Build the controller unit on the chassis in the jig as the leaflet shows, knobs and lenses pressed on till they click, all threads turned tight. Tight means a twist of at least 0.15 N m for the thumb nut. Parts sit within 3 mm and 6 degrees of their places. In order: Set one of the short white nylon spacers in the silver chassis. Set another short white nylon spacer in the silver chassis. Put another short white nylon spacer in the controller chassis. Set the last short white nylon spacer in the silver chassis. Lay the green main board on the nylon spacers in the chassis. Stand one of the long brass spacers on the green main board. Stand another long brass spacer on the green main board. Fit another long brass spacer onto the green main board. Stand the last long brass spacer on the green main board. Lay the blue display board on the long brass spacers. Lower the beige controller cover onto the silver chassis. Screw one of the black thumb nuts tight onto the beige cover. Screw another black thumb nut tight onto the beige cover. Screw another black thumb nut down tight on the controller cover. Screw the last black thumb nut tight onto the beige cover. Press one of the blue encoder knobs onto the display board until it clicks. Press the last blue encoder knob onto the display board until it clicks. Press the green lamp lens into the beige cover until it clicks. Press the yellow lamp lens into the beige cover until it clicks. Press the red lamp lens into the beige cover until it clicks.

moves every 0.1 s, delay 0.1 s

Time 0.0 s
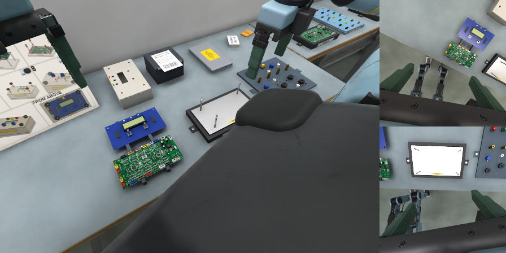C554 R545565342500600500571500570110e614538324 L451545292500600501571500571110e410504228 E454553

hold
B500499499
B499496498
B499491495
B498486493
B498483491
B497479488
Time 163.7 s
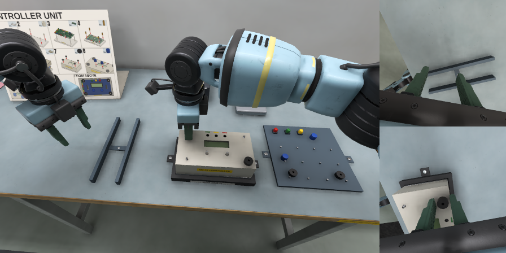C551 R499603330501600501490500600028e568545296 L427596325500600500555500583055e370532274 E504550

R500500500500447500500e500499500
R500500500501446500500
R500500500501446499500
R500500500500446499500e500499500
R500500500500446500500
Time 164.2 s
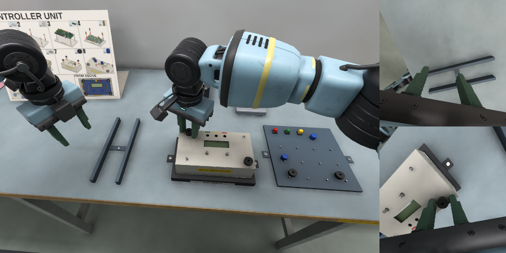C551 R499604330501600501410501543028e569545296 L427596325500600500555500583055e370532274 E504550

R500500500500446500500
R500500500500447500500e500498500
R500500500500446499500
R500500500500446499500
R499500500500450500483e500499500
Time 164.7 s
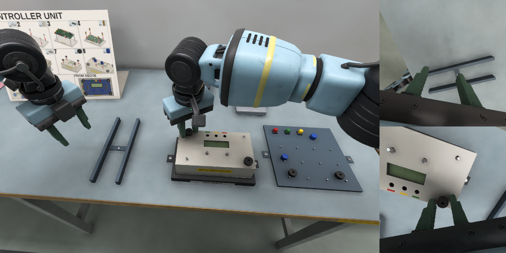C551 R499603330501600501416502445028e569544296 L427596325500600500555500583055e370532274 E504550

R500500500500470500500
R500500500500495500500
R500500500500522500500
R500500500500543501500
R500500500500553501500e501499500
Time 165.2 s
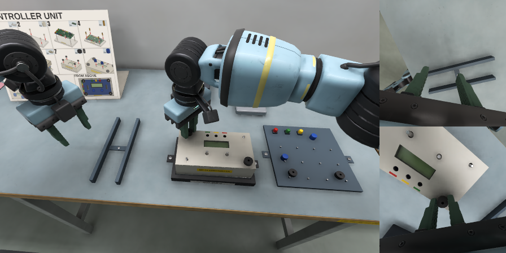C551 R499603330501600501424501435021e569544296 L427596325500600500555500583055e370532274 E504550

R500500500500554500500
R500500500500554500500
R500500499500554501500e501500500
R500500499500553501500
R499500499500553501500
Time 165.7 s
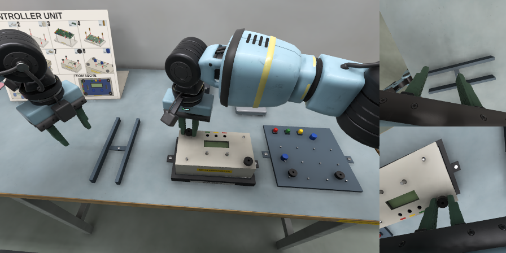C551 R499603330501600501405501532021e569544296 L427596325500600500555500583055e370532274 E504550

R499500499500554501500e500500500
R499500500500554501500
R499500500500554501500
R499500500500553501500e501500500
R499500500500553501500
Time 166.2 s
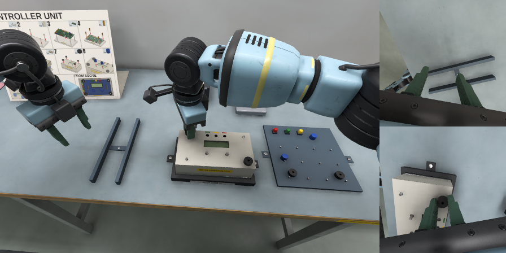C551 R499604330502600501478500598021e568545296 L427596325500600500555500583055e370532274 E504550

R499500500501554501500
R499500500501554501500e501500500
R499500500501553501500
R499500501500554501500
R499500501500553501500e500500500
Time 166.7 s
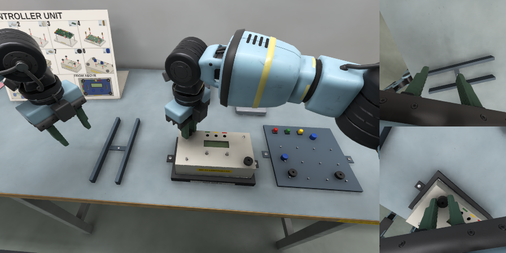C551 R499603330501600500572499570021e569545296 L427596325500600500555500583055e370532274 E504550

R499500501500554501500
R499500501501554501500
R499500501501554501500e501500500
R499500501500554501500
R500500501500554501500
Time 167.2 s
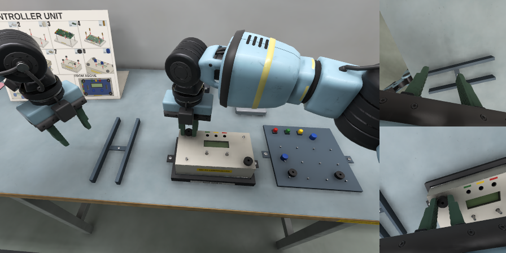C551 R499604330501600500597499475021e568545296 L427596325500600500555500583055e370532274 E504550

R500500501501554501500e502500500
R500500501501554501500
R500500501501554501500
R500499501501554501500e501500500
R500499500501550501500
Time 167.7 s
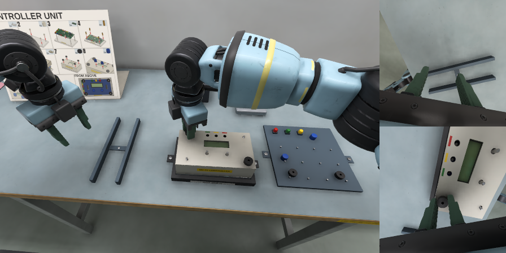C551 R499604330501600501529500404021e569546296 L427596325500600500555500583055e370532274 E504550

R500499500501531501500
R500499500500511500500
hold
hold
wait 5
R500498500501499500510
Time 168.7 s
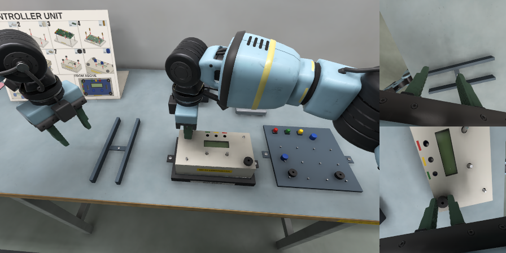C551 R499604330501600501491501400021e569547296 L427596325500600500555500583055e370532274 E504550

R500498500501494500507
R500499500500476500500
R501501499500457500500e500498501
R500501500500448500500
R500500500500446499500
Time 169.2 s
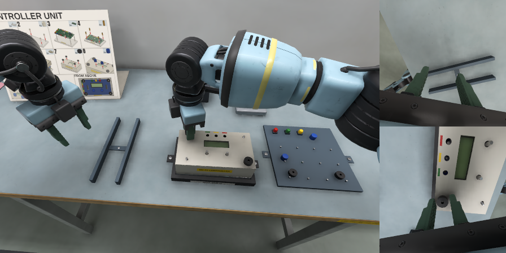C551 R499603330500600501536501407028e569546295 L427596325500600500555500583055e370532274 E504550

R500499500500447499500e499498500
R500500500500446500500
R500500500500446500500
R500500500500447499500e499497500
R500500500500446499500
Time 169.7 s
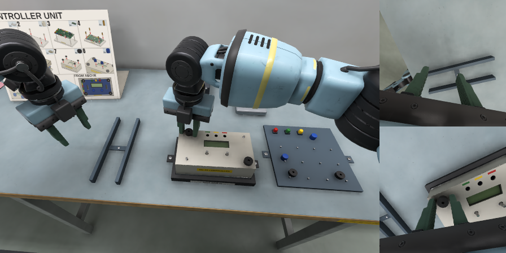C551 R499603330500600501600500493028e569545296 L427596325500600500555500583055e370532274 E504550

R500500500500447500500
R500500500500447500500e500499500
R500500500500447499500
R500500500500446499500
R500500499500446500500e501498500
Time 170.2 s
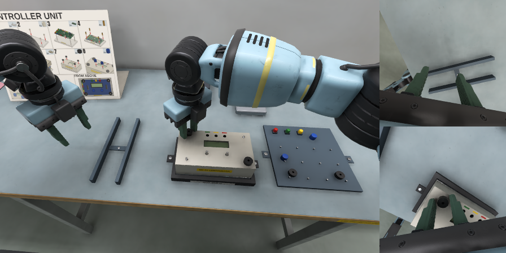C551 R499603330501600501567499575028e569545296 L427596325500600500555500583055e370532274 E504550

R500500500500446500500
R500500500500447499500
R500500500500447499500e499499500
R500500500500446500500
R500500500500446500500
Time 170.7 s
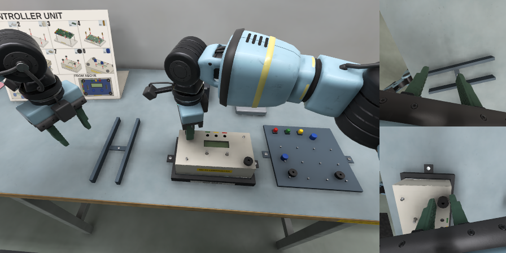C551 R499603330501600501471500596028e568545296 L427596325500600500555500583055e370532274 E504550

R500500500500446500500e500498500
R500500500500446500500
R500500500501446500500
R500500500501447500500e501498500
R500500500500447499500
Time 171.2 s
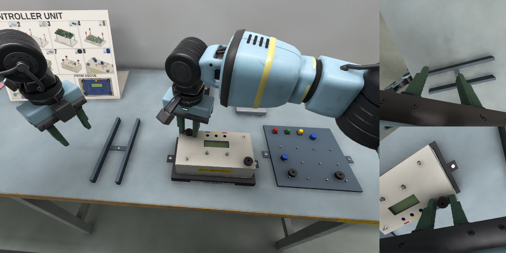C551 R499603330501600501403500524028e569545296 L427596325500600500555500583055e370532274 E504550

R500500500500447499500
R500500500500447500500
R500500501500446500500e501498500
R500500500500450500483
R500500500500470500500
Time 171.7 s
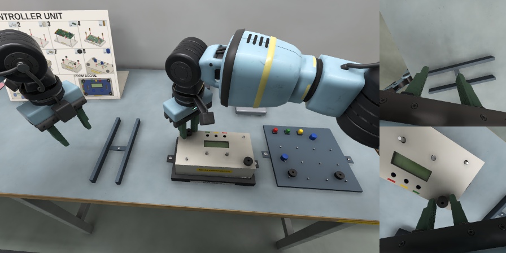C551 R499603330501600501429501430028e569544296 L427596325500600500555500583055e370532274 E504550

R500500500500495500500
R500500500500522500500
R500500500500544500500e500498500
R500500500500552500500
R500500500500554501500
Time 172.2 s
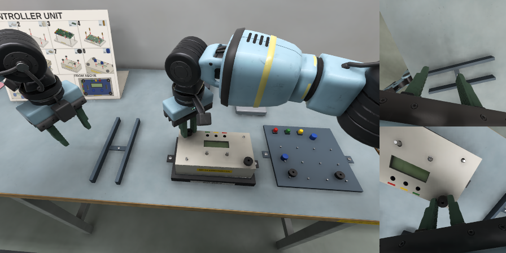C551 R499603330501600501412501453021e569544296 L427596325500600500555500583055e370532274 E504550

R500500500500554501500e500500500
R500500500500553501500
R500500500500554501500
R500500500500554501500e500500500
R500500500500554501500
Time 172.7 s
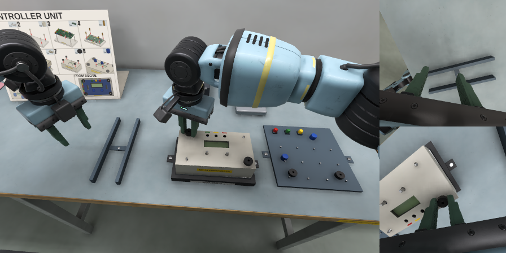C551 R499603330501600501414501551021e569545296 L427596325500600500555500583055e370532274 E504550

R500500500500553501500
R500500500500553501500e499500501
R500500500500554501500
R499500500500554500500
R499500500500553500500e499499500
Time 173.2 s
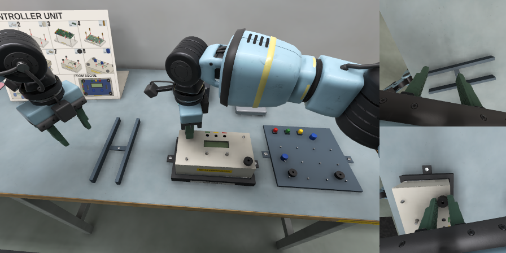C551 R499603330501600501499499600021e569545296 L427596325500600500555500583055e370532274 E504550

R499500500500553501500
R499500500500553501500
R500500500500553501500e502500500
R500500500500554501500
R499500500500554501500
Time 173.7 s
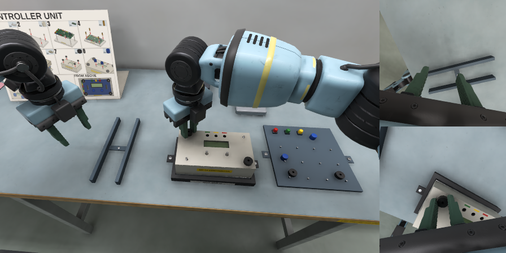C551 R499603330501600501584499554021e569545296 L427596325500600500555500583055e370532274 E504550

R499500500500554501500e500500500
R499500500500554501500
R500500500500554501500
R500500500500554501500e502500500
R500500500500554501500
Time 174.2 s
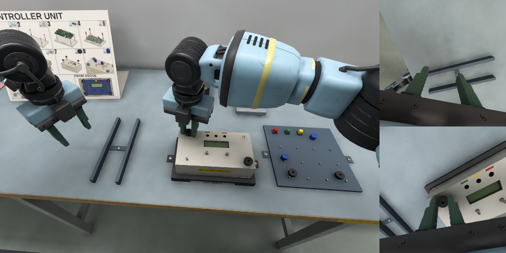C551 R499603330501600500589499455021e569546296 L427596325500600500555500583055e370532274 E504550

R500500500501553501500
R500500500501553501500
R500500500500554501500e501499500
R500500500500551500500
R500500500500531500500
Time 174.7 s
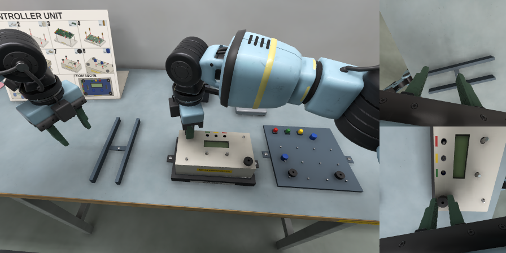C551 R499603330500600501509501400021e569546296 L427596325500600500555500583055e370532274 E504550

R500500500500511500500
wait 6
R500501500
hold
hold
R500501500500499500510
R500501500500494500508
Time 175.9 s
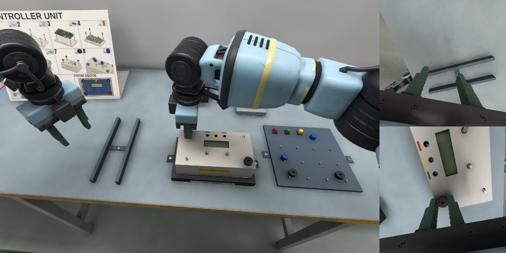C551 R499603330500600501491501400021e569546296 L427596325500600500555500583055e370532274 E504550

R500501500500476500500
R500500500501457500500e501498500
R500499500501448500500
R500499500500447499500
R500500500500447499500e500498500
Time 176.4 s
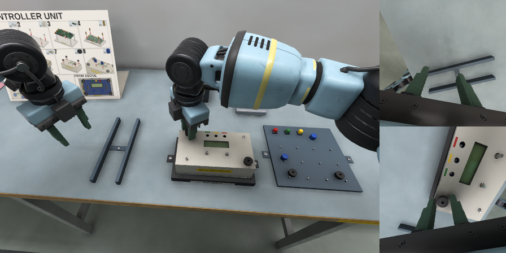C551 R499604330500600501554501416029e569546296 L427596325500600500555500583055e370532274 E504550

R500500500500446500500
R500500500500446500500
R500500500500447499500e499498500
R500500500500447499500
R500500500500447499500
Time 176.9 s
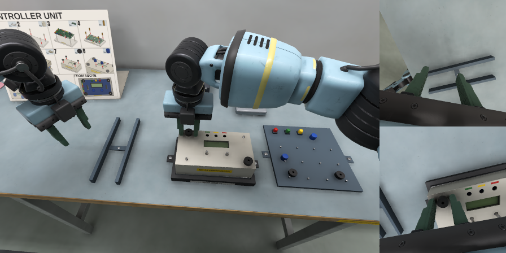C551 R499603330500600501600500502029e569545296 L427596325500600500555500583055e370532274 E504550

R500500500500446500500e500498500
R500500500500446500500
R500500500500446499500
R500500500500447499500e499499500
R500500500500446500500
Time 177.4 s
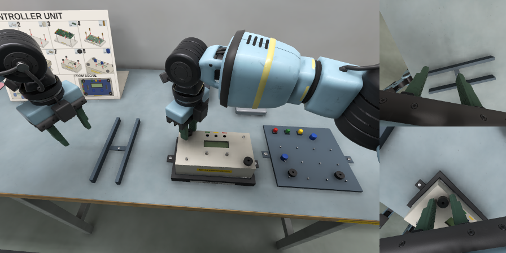C551 R499604330501600501550499587029e569545296 L427596325500600500555500583055e370532274 E504550

R500500500500446500500
R500500500500446499500e499498500
R500500500500447499500
R500500500500446500500
R500500500500446500500e501498500
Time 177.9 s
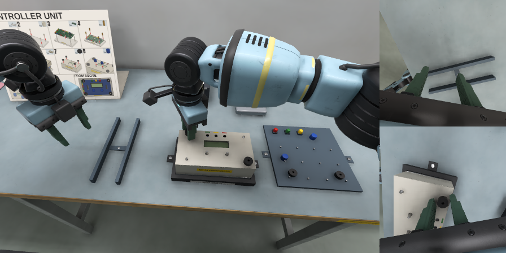C551 R499604330501600501452500588029e568545296 L427596325500600500555500583055e370532274 E504550

R500500500501446500500
R500500500501447500500
R500500500500447499500e499498500
R500500501500446499500
R500500501500446500500
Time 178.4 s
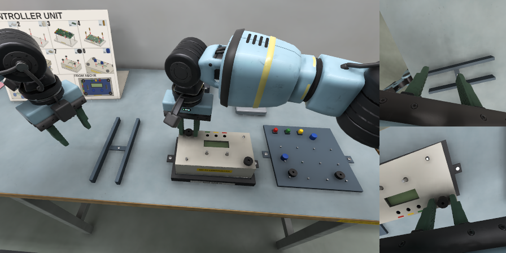C551 R499603330501600501400501504029e569544296 L427596325500600500555500583055e370532274 E504550

R500500500500447500500e501499500
R500500500500447500500
R500500500500450500483
R500500500500470500500
R500500500500495500500
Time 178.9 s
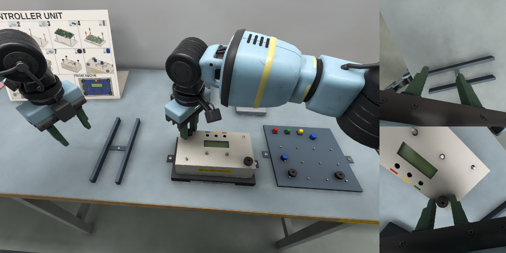C551 R499603330500600501439501421029e569545296 L427596325500600500555500583055e370532274 E504550

R500500500500523500500e499497500
R500500500500544500500
R500500500500552500500
R500500500500554500500e500499500
R500500500500554500500
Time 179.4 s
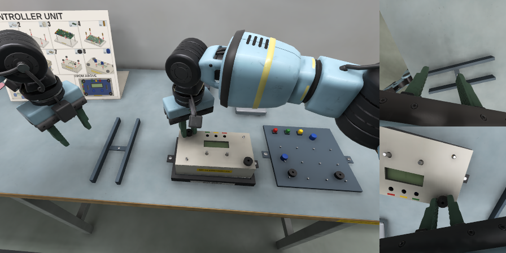C551 R499604330501600501404501472020e569545296 L427596325500600500555500583055e370532274 E504550

R500500500500553500500
R500500500500553501500e501499500
R500500500500555501500
R500499500500555501500
R499499500500554501500
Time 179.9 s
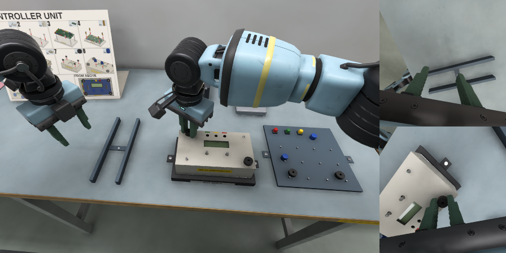C551 R499604330501600501427500568020e568544296 L427596325500600500555500583055e370532274 E504550

R499499500500553500500e499499500
R499499500500554500500
R499499500500554501500
R499499500501554501500e501499500
R499499500500554501500
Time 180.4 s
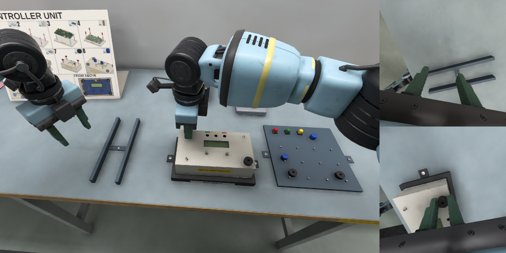C551 R499604330501600500520499598020e568545296 L427596325500600500555500583055e370532274 E504550

R499499500500554501500
R499499500500554501500e501499500
R499499500500554501500
R499499500500555501500
R499499500500555501500e501500500
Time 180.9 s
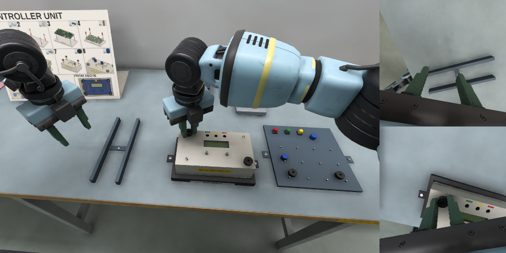C551 R499604330501600500594499534020e569545296 L427596325500600500555500583055e370532274 E504550

R500499500500555501500
R500499500500556500500
R500500500500556500500e500499500
R500500500500555501500
R500500500500554501500
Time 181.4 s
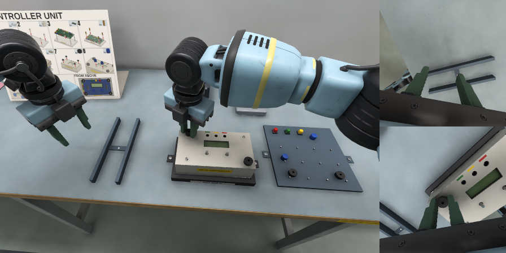C551 R499603330501600501577500437020e569545296 L427596325500600500555500583055e370532274 E504550

R500500500500551500500
R500500500500532500500e500498500
R500500500500513500500
hold
hold
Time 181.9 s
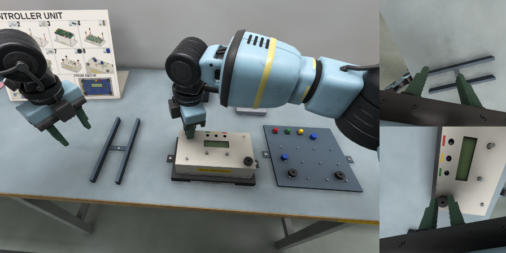C551 R499603330501600501529501404021e569545296 L427596325500600500555500583055e370532274 E504550

R500500500500508500500
R500500500500514500500
R500500500500510500500
hold
hold
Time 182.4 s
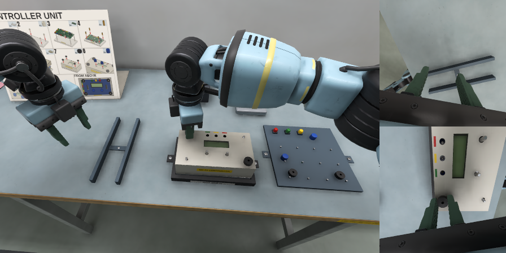C551 R499603330501600501515501401020e569546296 L427596325500600500555500583055e370532274 E504550

R500500500500500501510
R500500500500500501509
hold
hold
R500499500
R500494500
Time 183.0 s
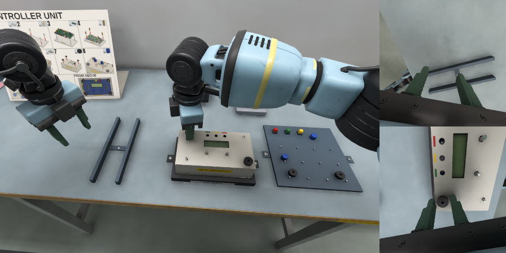C551 R499603330500600501515501401029e569546296 L427596325500600500555500583055e370532274 E504550

R500488500
R503487499500498500500
R506488499500495499500
R512490498500490499500
R517491496500486500500
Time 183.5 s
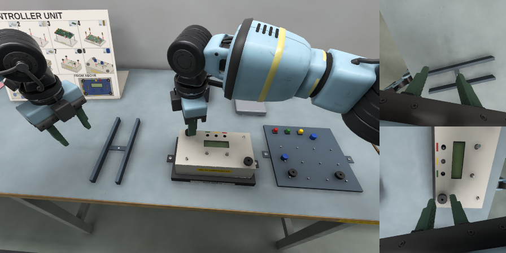C551 R501597329501600501521501402029e570543295 L427596325500600500555500583055e370532274 E504550

R523493494500484500500
R528494493500482500500e529494494
R532496493500482500500
R534497492500482500500
R534499491499482500500
